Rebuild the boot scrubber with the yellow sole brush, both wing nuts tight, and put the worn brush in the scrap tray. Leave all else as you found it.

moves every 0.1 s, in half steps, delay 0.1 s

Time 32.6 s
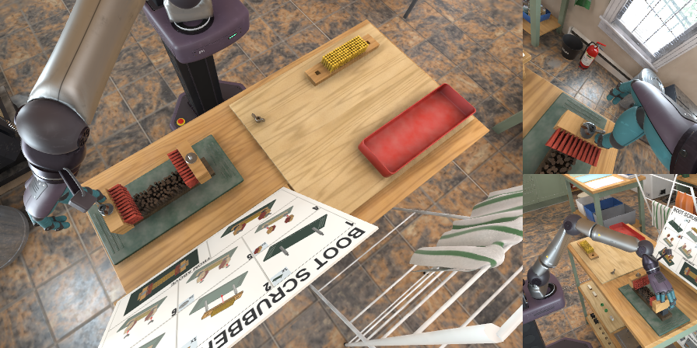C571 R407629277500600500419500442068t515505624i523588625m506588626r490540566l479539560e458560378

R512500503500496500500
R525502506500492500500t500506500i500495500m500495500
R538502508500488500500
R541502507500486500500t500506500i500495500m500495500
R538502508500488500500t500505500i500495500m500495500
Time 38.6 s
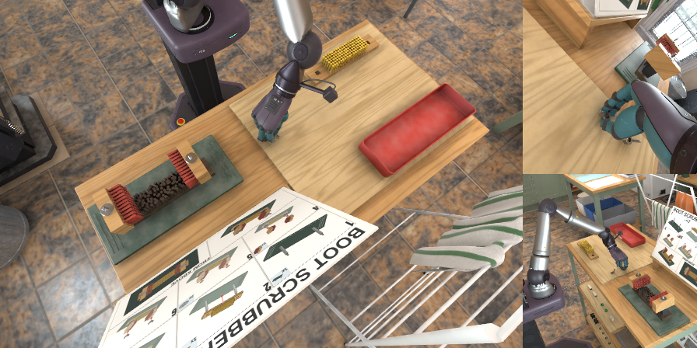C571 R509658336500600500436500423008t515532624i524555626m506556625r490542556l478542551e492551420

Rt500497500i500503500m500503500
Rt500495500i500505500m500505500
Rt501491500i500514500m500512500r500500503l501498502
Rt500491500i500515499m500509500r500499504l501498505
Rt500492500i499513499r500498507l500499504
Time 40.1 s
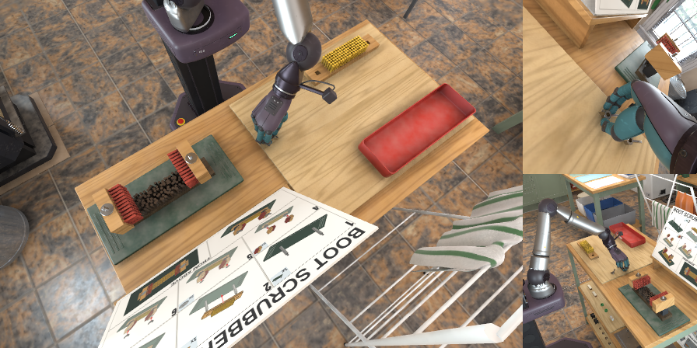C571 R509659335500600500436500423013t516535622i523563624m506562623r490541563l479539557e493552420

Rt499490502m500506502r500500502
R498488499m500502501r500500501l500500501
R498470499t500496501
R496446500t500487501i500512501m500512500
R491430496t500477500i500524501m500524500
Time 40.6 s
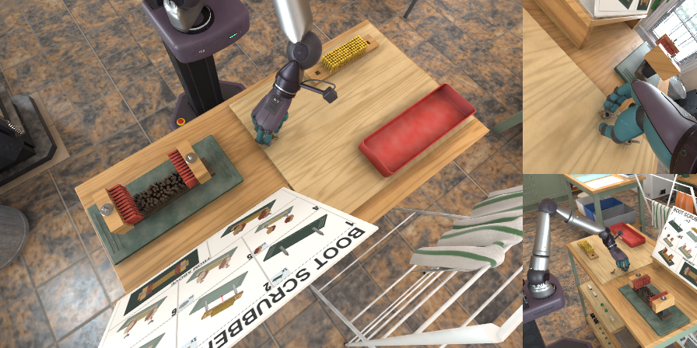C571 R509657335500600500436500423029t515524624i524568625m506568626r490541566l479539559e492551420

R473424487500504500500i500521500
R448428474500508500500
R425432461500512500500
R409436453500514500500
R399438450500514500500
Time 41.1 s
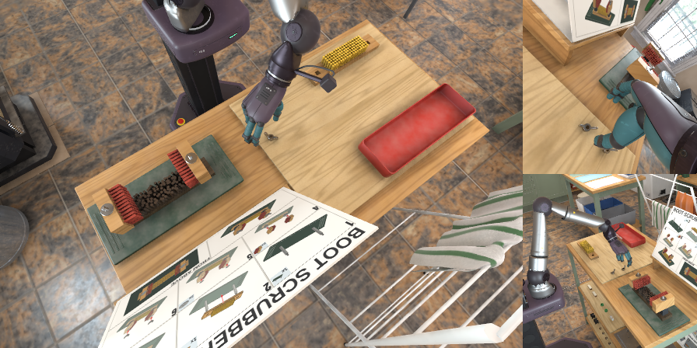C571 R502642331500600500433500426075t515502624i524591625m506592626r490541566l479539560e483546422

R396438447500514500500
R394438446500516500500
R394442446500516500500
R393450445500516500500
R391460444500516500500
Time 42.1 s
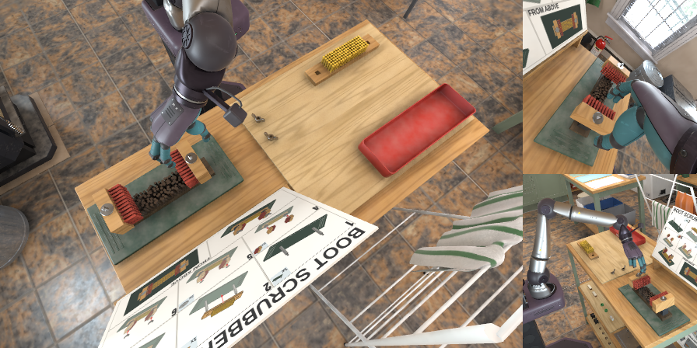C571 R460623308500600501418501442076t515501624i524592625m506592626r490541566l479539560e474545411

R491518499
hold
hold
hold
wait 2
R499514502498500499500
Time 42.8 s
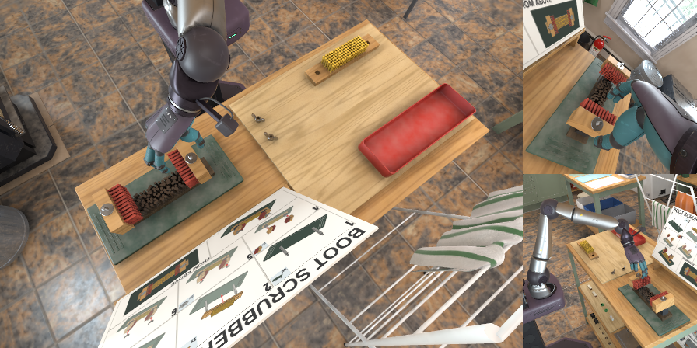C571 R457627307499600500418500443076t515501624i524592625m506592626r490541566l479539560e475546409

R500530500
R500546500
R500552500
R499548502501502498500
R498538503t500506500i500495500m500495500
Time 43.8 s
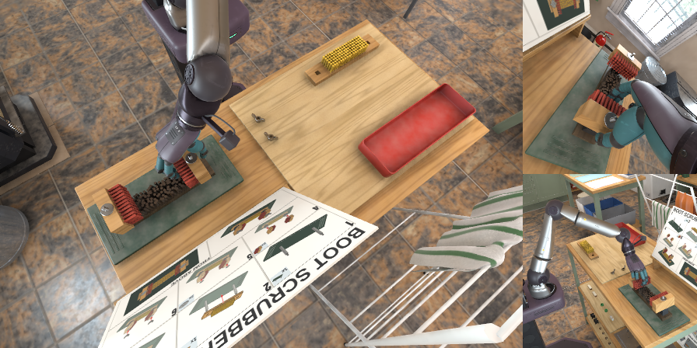C571 R457639307500600500417500444063t515508624i524585625m506586626r490541566l479539560e479549405

Rt500504500i500495500m500495500
Rt500504500i499500500m500499500
Rt500501500i500499500m500499499
Rt501511499i499494499m500494498r500500499l500500499
Rt501522497i499488499m500488497r500500497l501500497
Rt502529494i499485498m499484496
Rm499485497r500500497l501501497
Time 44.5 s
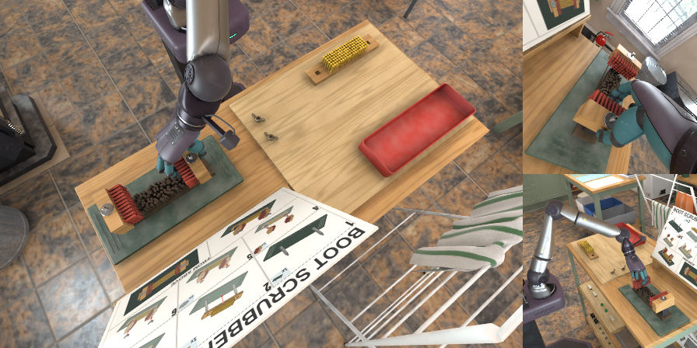C571 R457639307500600500417500443054t515513624i524582625m507582625r490541565l479539558e479549405

Rt502529494i499484498m499484497r500500497l501500497
Rt502528494l500500498
Rr500500497l500500498
hold
Rr500501497l500501498
hold
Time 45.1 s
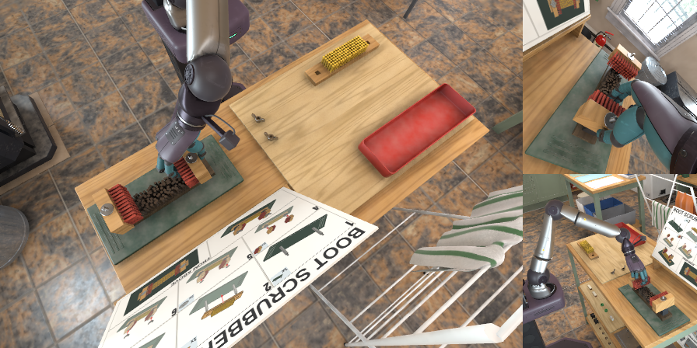C571 R457639307500600500417500443052t515514624i524581625m506581625r490540559l479540554e479549405

hold
Rr500501498l500501499
R501498503
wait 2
R501478503
R501454503
R502428501
R501416503
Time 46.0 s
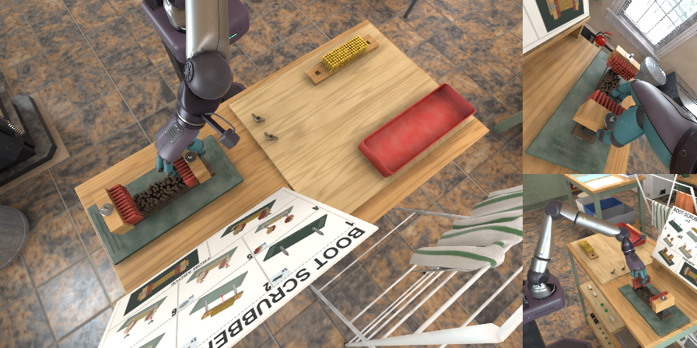C571 R457637307500600500417500444052t515514624i524581625m506581625r490542556l478541552e478548406

R501412503
R504414505
R514432516
R527456529
R549486550
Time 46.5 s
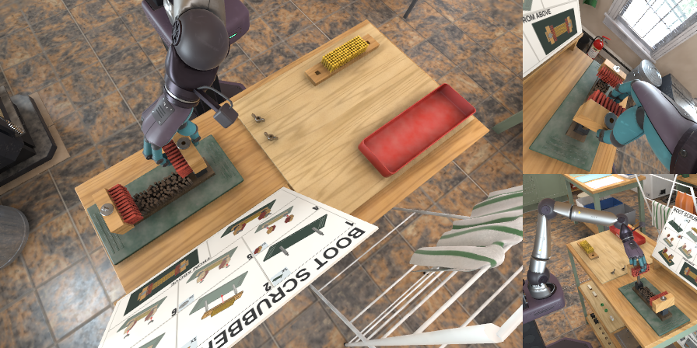C571 R459619308500600500417500444052t515514624i524581625m506581625r490542556l478541552e473545411

R567510567
R581526581t501529494r499501499l500501499
R585536586
R589540588500500500500
R589542588
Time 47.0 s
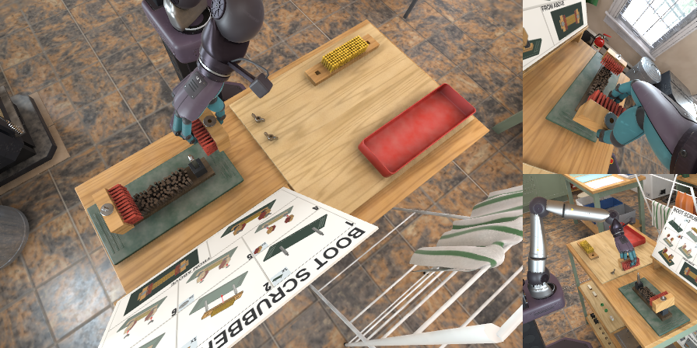C571 R473621322500600500418500443052t515514624i524581625m506581625r490543556l478542551e472542421

R589544588
R588544589
R587544587
R587544587
R587544587
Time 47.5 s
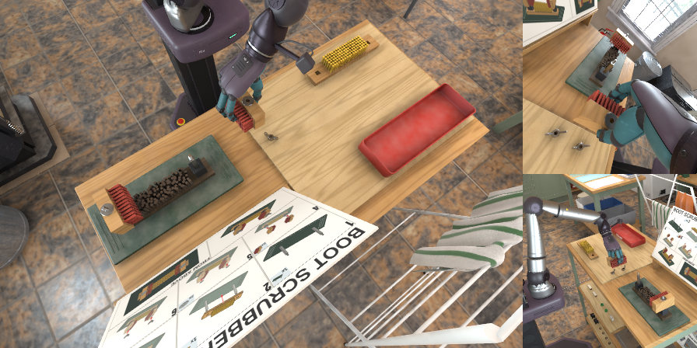C571 R492631341500600500417500444052t514514624i524581625m506581625r490543555l478542551e473541428

R589544588
R588542589
R585544586
R575550576
R562556563
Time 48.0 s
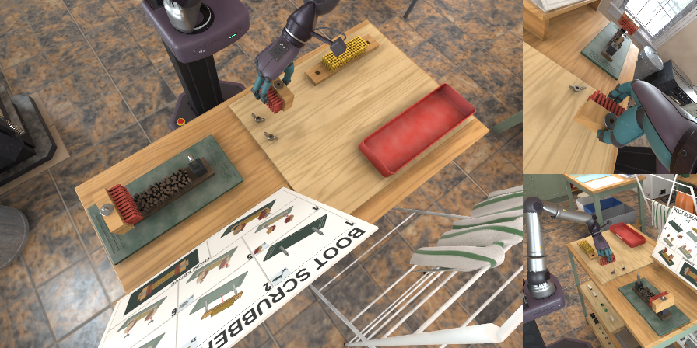C571 R512641360500600500417500444052t514514624i524581625m506581625r490543555l478542551e480543432

R538556541
R518550521
R505534508
R501520503t501522496i499488499m500488498
Rt500508500i500496500m500496500
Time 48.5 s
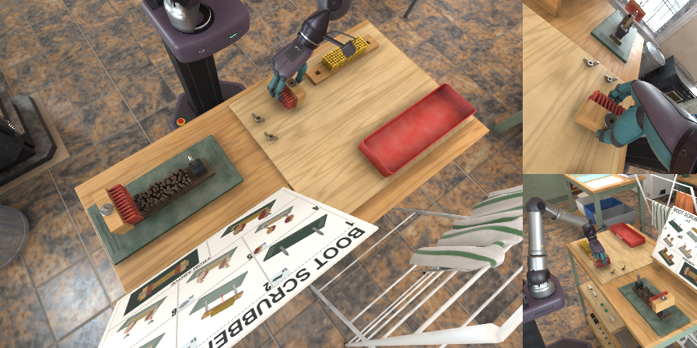C571 R520652369500600500417500444052t514514624i524581625m506581625r490543555l478542551e489547434

R497502501t500499500i500501500m500501500
Rt500497500i500503500m500503500
Rt500496500i500505500m500505500
Rt500491500i500509500m500509500r500498504l501498503
Rt501493500i500505500m500505500r500499503l501497505
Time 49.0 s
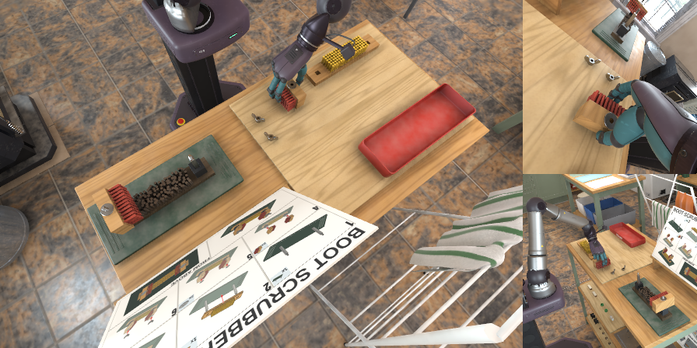C571 R521653369500600500417500443059t514510625i524584625m506584626r490543555l478542551e489548434

Rt501497500r500498507l500499503
Rr500499504l500499505
hold
R496500500r500500502l501499504
Rr500500502l501500502
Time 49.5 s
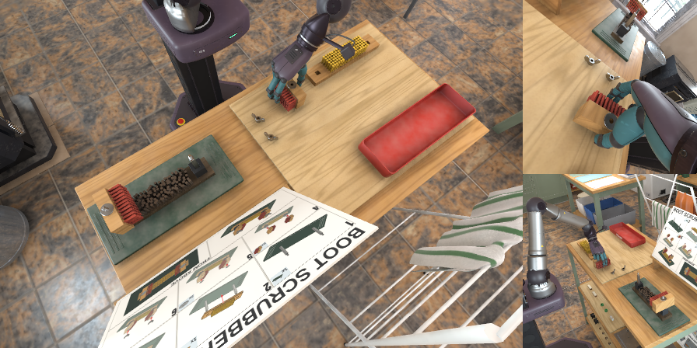C571 R521653369500600500418500443070t515504625i524589625m506590626r490540562l478539557e489548434

Rr500500502
Rr500500502
hold
hold
R497476501
R496454500t500497500i500503500m500502500
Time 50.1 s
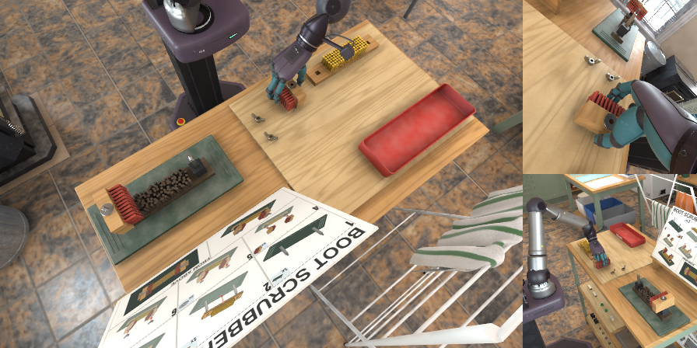C571 R520654369500600500417500443070t515504625i524589625m506590626r490540566l479539559e489548434

R493432496
R485428490i500502500
R463436472
R440448452
R417460433
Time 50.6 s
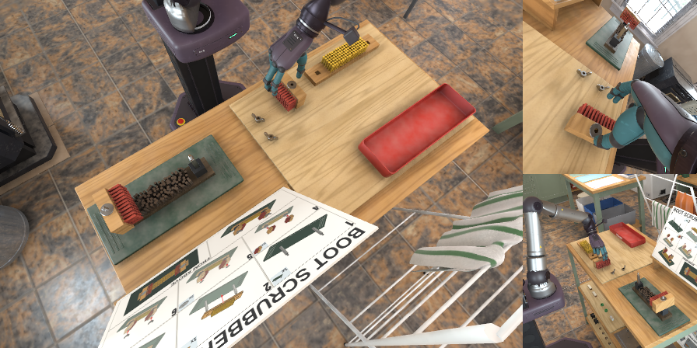C571 R517640366500600500418500443075t515502625i524592626m506591626r490540566l479539559e482544434

R408466422
R401470417
R399470416
R397470417
R398468418
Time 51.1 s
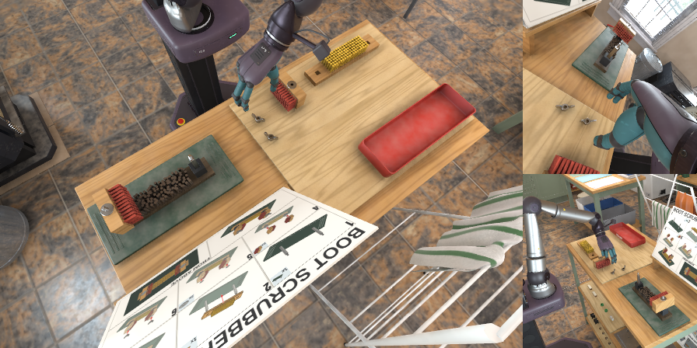C571 R497633349500600501418501443075t515502625i524592626m506591626r490540566l479539559e473541431

R398468418
R399468416
R398472415
R398474415
R397480417
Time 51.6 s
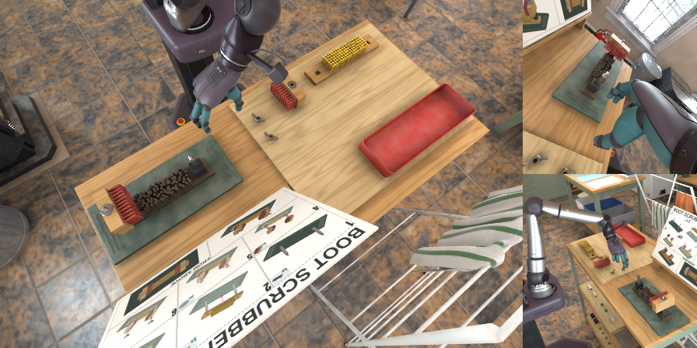C571 R476627330500600501418501443075t515502625i524592626m506591626r490540566l479539559e470540426

R397482417
R397488417
R398490415
R396492414
R396492414
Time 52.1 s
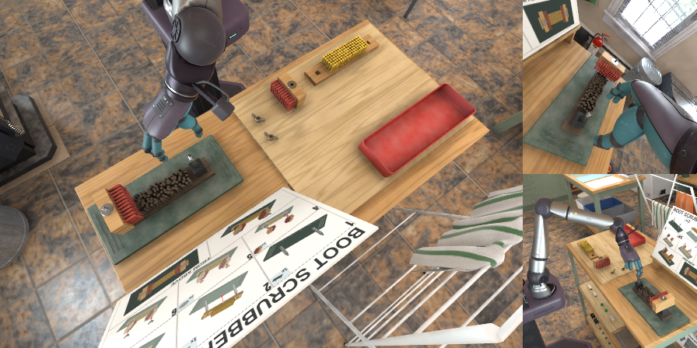C571 R454624311500600501418501443075t515502625i524592626m506591626r490540566l479539559e472543414

R395492416
R398492415
R398494415
R400494419
R409498427
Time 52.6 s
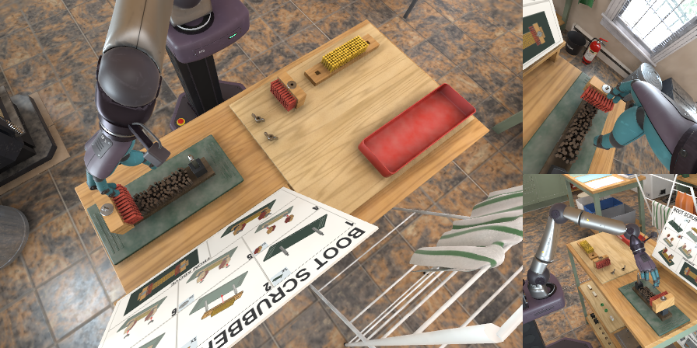C571 R432622291500600501418501443075t515502625i524592626m506591626r490540566l479539559e469550396

R425504440
R449518460
R471528479
R488524492
hold
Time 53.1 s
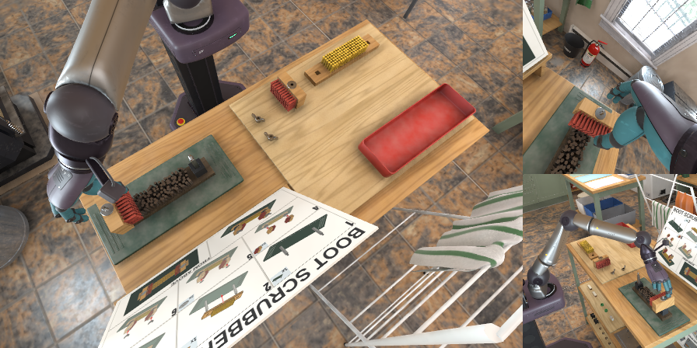C571 R420626281500600501418501443075t515502625i524592626m506591626r490540566l479539559e463557383

R499502502
R501500503
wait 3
R501498503
R502498504
hold
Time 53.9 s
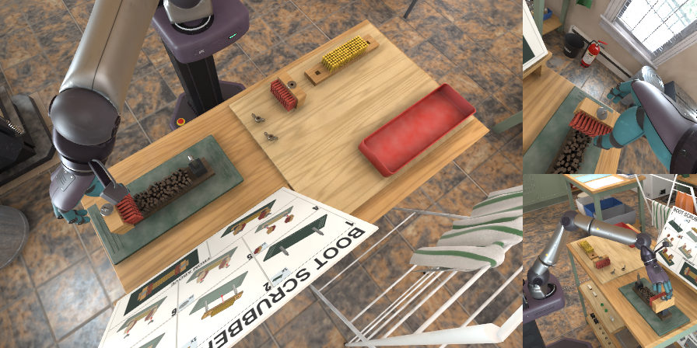C571 R419627280500600500418500443075t515502625i524592626m506591626r490540566l479539559e463557382

hold
hold
R499512502
R499528502499498502500
R498546503
R498552503
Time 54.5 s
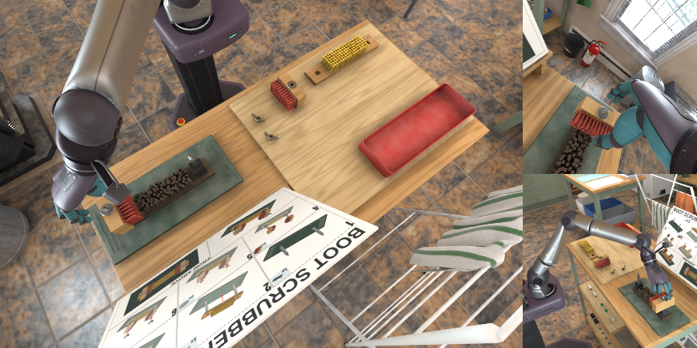C571 R420629280500600500418500443075t515502625i524592626m506591626r490540566l479539559e464558382

R498548503
R501538503t500503500i500496500m500495500
R501524503
R501514503t500503500i500496500
Rt500503500i500496500m500495500
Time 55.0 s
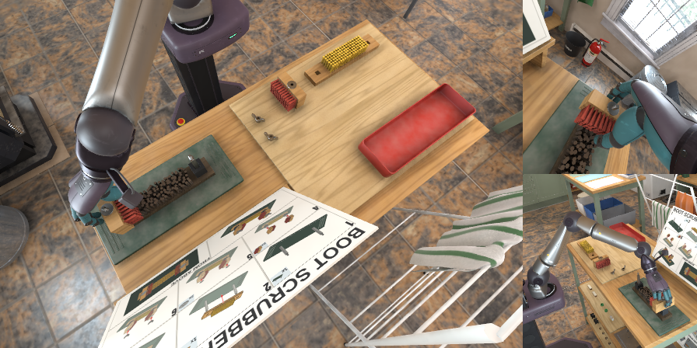C571 R420638281499600500418499443070t515504625i524589626m506588626r490540566l479539559e465560380

Rt500503500i500496500m500495500
Rt500503500i500495500m500495500
Rt500503500i500495500m500494500
Rt500504500i500495500m500494500
Ri500495500m500497500
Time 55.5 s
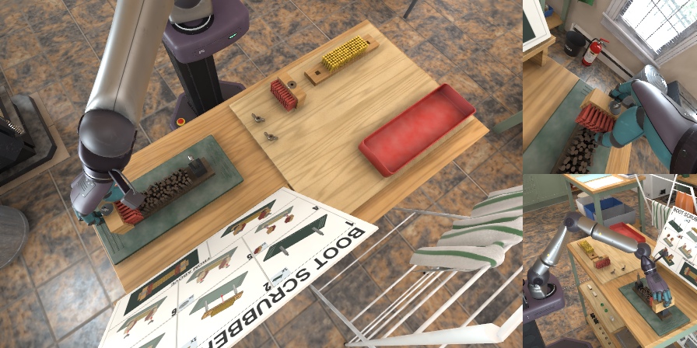C571 R419639281499600500418499443059t515508625i524582626m506581626r490540566l479539559e465560380

Rt500499500i500495500m500500499
Rt500505500i500498500m500496499
Rt501516498i499493499m500490497r500500498l500500498
Rt502527496i499488498m500485496r500500497l501500497
Rt502529495i499486498m499484496
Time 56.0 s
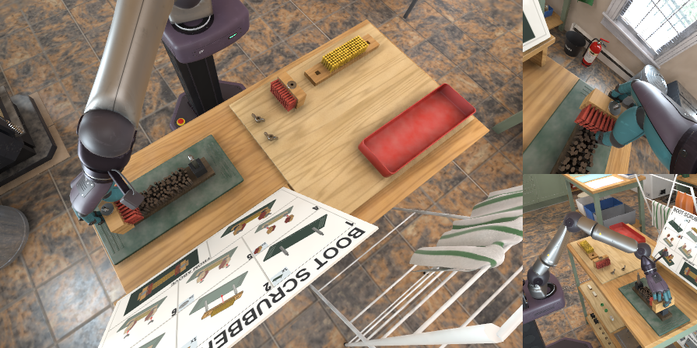C571 R419639281499600500418499443054t515510625i524579626m506579626r490540565l479539559e465560380

Rt502530494i499484497m499483495r500500497l501501497
Rr500500497
Rt501530494l500500498
Rr500501497l500500498
R499494502
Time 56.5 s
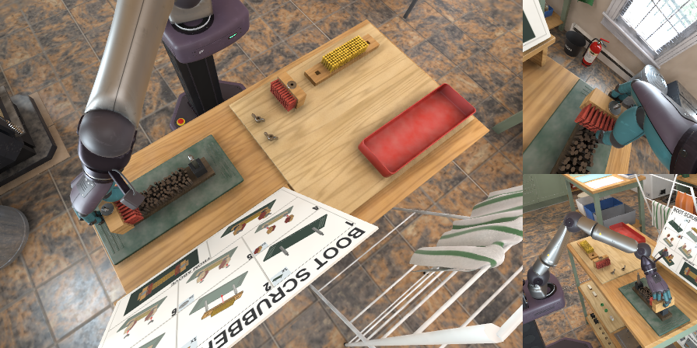C571 R419639281499600500418499443052t516511624i524578625m506578625r490540560l479540555e465560380

R499476502r500501497l500501498
R499452502
R501428503
R501416503m500483496r500501499l500501499
R501410503
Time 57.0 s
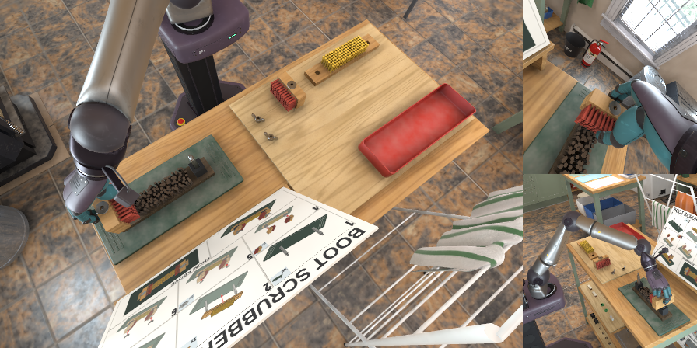C571 R419633281500600500418499443052t515511624i524578625m506578625r490541557l478541552e465558382

R506414506
R522430514t502530494r500501499l500500499
R545452526
R574478540
R597494553
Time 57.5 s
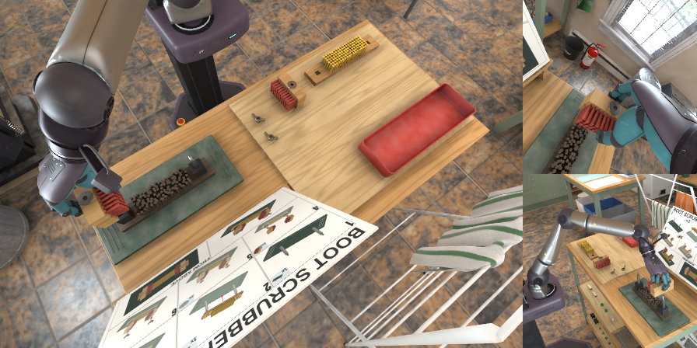C571 R423617282500600500418499443052t515511624i524578625m507578626r490543556l478542551e464554387

R612504562
R618508564
R619508567e528478563
R620508565
R620508565
